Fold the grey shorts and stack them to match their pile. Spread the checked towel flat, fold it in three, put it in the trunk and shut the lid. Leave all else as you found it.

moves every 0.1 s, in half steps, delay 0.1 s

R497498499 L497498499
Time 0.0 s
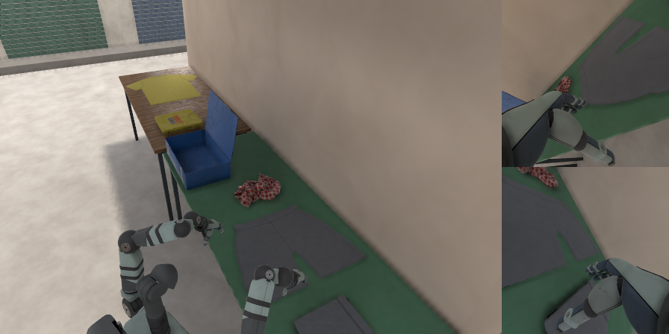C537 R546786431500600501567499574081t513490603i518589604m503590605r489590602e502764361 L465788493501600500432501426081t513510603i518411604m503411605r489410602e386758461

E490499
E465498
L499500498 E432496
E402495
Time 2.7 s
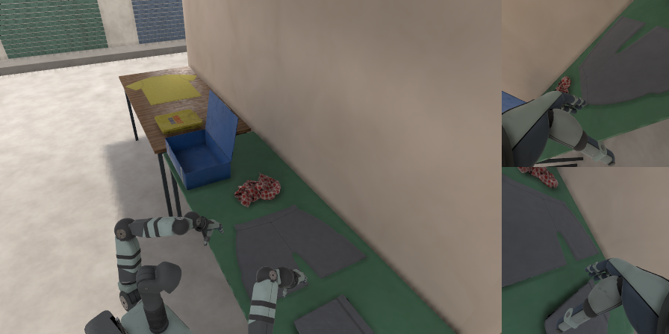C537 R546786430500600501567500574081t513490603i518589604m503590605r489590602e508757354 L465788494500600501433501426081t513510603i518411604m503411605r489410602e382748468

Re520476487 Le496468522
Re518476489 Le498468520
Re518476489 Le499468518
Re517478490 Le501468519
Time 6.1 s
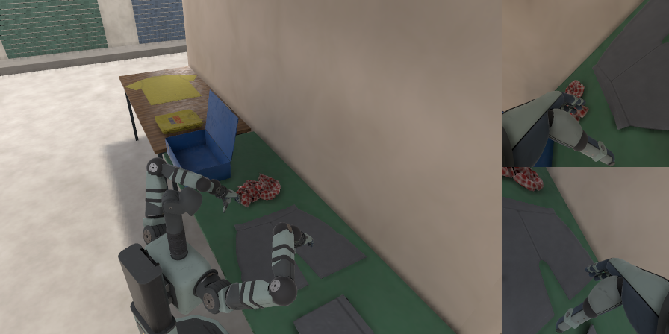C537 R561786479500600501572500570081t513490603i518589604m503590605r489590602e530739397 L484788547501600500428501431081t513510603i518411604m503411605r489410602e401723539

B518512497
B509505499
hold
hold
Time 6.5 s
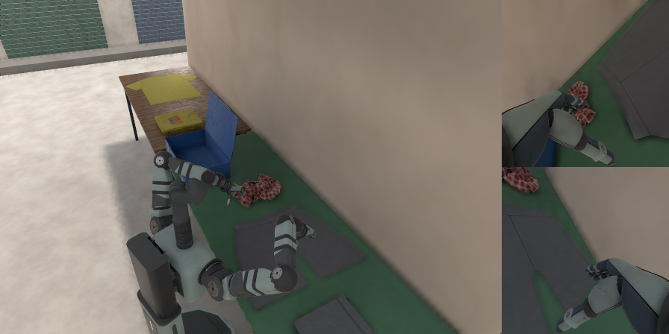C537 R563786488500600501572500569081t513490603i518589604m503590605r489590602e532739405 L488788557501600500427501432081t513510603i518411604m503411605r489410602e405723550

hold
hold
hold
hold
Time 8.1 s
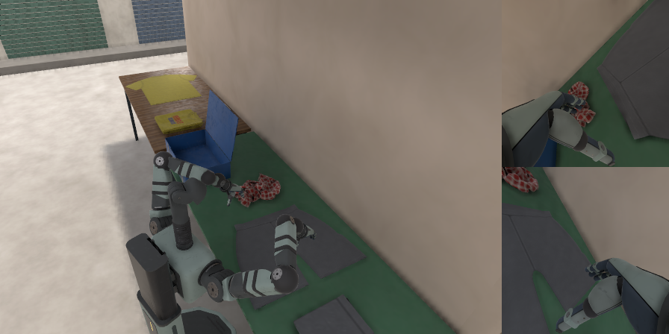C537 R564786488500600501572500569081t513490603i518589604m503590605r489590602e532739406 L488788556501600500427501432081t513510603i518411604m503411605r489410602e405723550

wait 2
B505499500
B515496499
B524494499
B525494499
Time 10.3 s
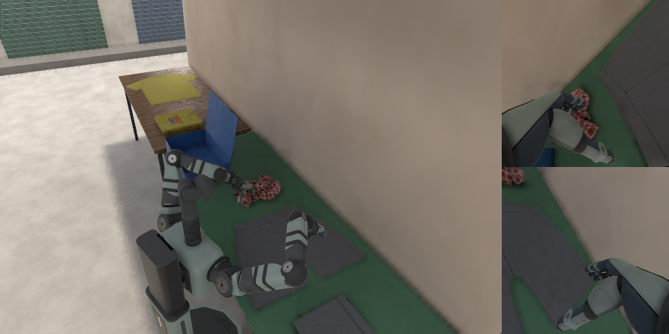C537 R578788493500600501575500566081t513491604i518588605m503588605r490588602e542739413 L503790563500600500425501434081t513509604i518412604m503412605r490412602e419724556

R572530513499512497500t500508501i500495501m500499500r500495500 L580528528500512500500t500492502i500505501m500502500r500505500
R573534514499512497500t500502500i500499500m500499500r500499500 L581532530501514498500t500498500i500501500r500501500
R573536514500514500500t500503500i500496500m500497500r500498500 L581536530501514498500t500497500i500504500m500504500r500503500
R573540514500514500500t500501500m500495500r500496500 L579538530501512498500m500505500r500504500
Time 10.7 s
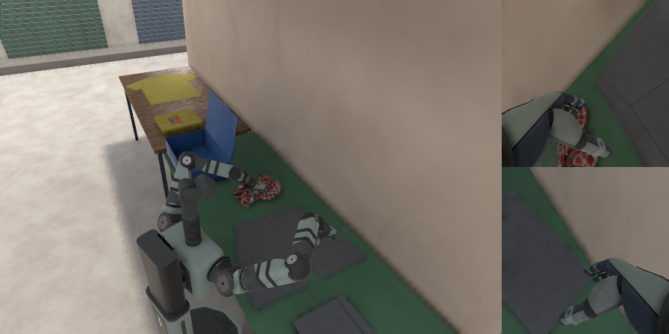C537 R593795496500600500580500560075t513497605i518583606m503586605r490584602e546741420 L520796569500600500419500441075t513503605i518417606m503414605r490416602e433729557

R573540515501512498500t500504500i500496500m500495500 L575538528500512500500t500497500i500504500m500505500r500505500
R572540517501514498500i500497500m500495500r500495500 L575538528500512500500t500497500i500503500m500505500r500504500
R570542516501514498500t500504500i500499500m500499500r500495500 L573542529501514498500i500501500m500501500r500504500
R570544516499512497500t500513500i500493500m500496500 L573544529501512498500t500488500i500506500m500504500r500504500
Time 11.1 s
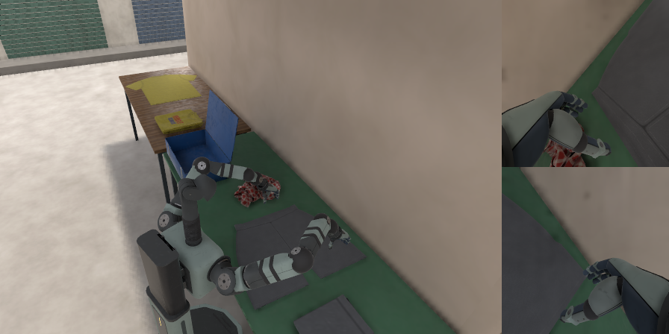C537 R612805500499600500587500550066t513500605i518578606m503580605r490579602e551747434 L540805576499600500413499450066t513500605i518422606m503420605r490421602e452740557

R570544516498510499500t500501500i500499500m500497500r500498500 L571544528500510500500t500500499i500501500m500503500r500502500
R569546518500508500500t500501500i500497500m500495500r500497500 L572546526t500498499i500503499m500505500r500503500
R567550517t500502500m500499500r500496500 L568550529501502498500t500499500i500501500m500502500r500504500
R562550515t500514499i500493500m500497500 L560550527t500487500i500507500m500504500
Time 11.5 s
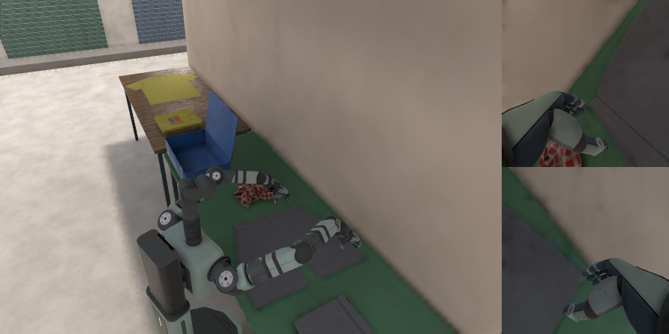C537 R627816504499600500590501544058t513505605i518575606m503576605r490575602e554757450 L555816582499600500410499455059t513496604i518425605m504424605r490425602e468755553

R553544515t500500499i500499500 L551546523t500498500i500502500
R539532512t500499500m500499500r500499500 L539532517t500499500m500501500r500501500
R526522506502500496500t500494500i500500499m500497500 L527520513500500496500t500504500i500499500m500502500e535600466
R516512503 L515510505502500496500e516576486
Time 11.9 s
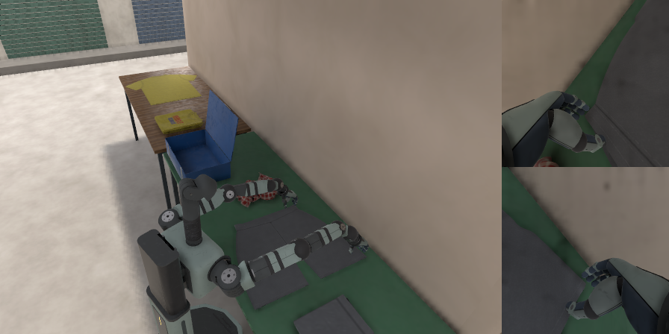C537 R638824506499600500590501544051t513509604i518573606m503574605r490573602e554770462 L566825586499600499410499456051t513491605i518428605m504426605r490427602e478772546

R504504502i500499500 L503506499i500501500e505546498
L495502497500500500500e500520500
hold
R494496495500500500500
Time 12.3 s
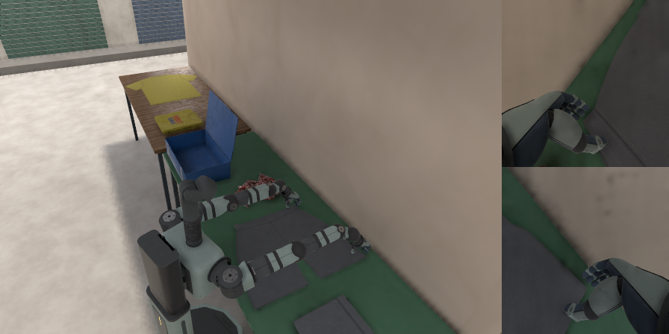C537 R641826507500600500590500544052t513507605i518572605m504572605r490573602e552778467 L569826587500600500410500456052t513492605i517428605m504428605r490427602e480782544

hold
hold
hold
hold
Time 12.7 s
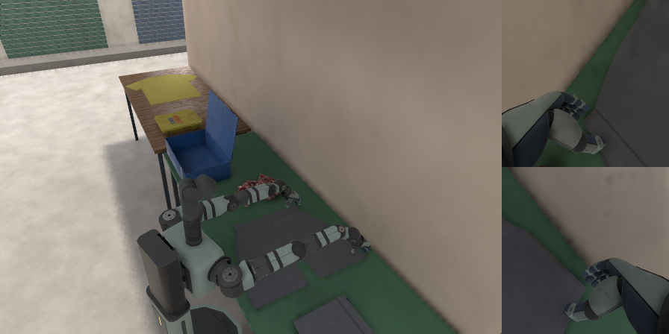C537 R641826507500600500590500544052t513507605i518572606m504572605r490573602e552779467 L569827587500600500410500456052t513492605i517428605m504428605r490427602e480782544

R490502497 L493500497e496496503
R490506497 L491506496e499488506
R492508498e502500496 L490508497e496488505
R492508498e503498495 L490508497
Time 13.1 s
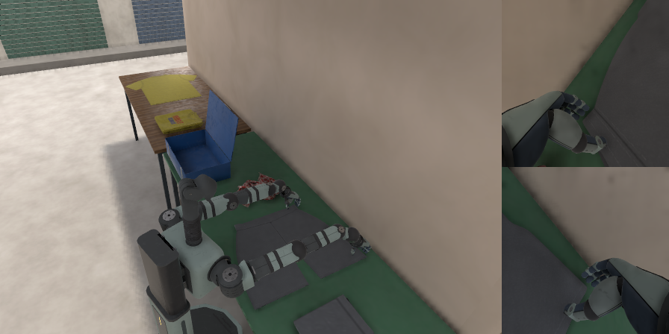C537 R641827507500600500590500544052t513507605i518572606m504572605r490573602e553778467 L569828587500600500410500456052t513492605i517428605m504428605r490427602e480780544

R492506498 L490506497
R492504498 L491508496
R492502498
hold
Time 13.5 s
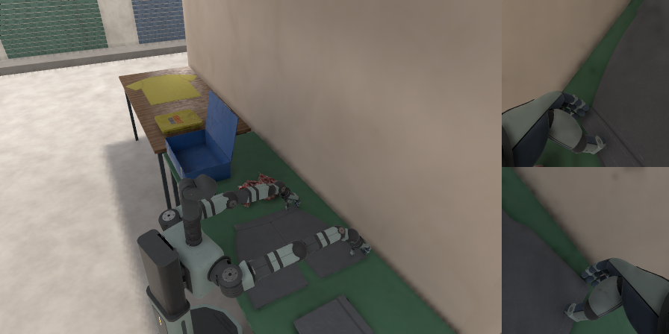C537 R640829507500600500590500544052t513507605i518572606m504572605r490573602e553778466 L568829587500600500410500456052t513492605i517428605m504428605r490427602e479778545

hold
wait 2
R493500496 L491502496
R493504496 L491504496
R492506498 L492504498
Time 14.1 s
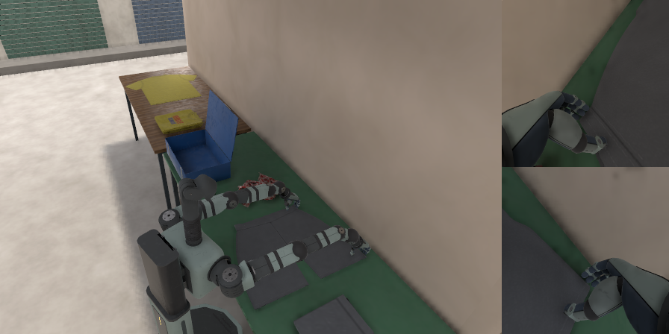C537 R640830507500600500590500544052t513507605i518572606m504572605r490573602e553778466 L568830587500600500410500456052t513492605i517428605m504428605r490427602e479777545

R492504498 L494504499
R492502498
L492500498
hold
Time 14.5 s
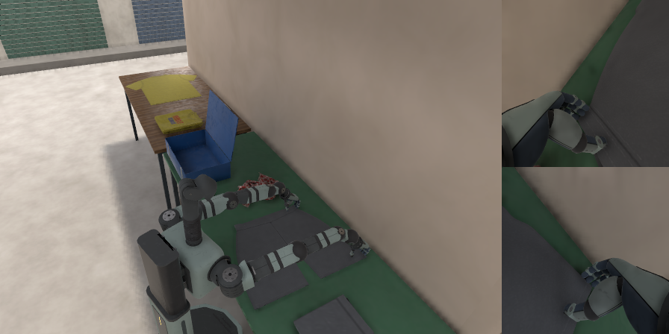C537 R640831508500600500590500544052t513507605i518572606m504572605r490573602e553778466 L569831587500600500410500456052t513492605i517428605m504428605r490427602e480779545

hold
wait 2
R493502496 L493502496
R493504496 L491506496
hold
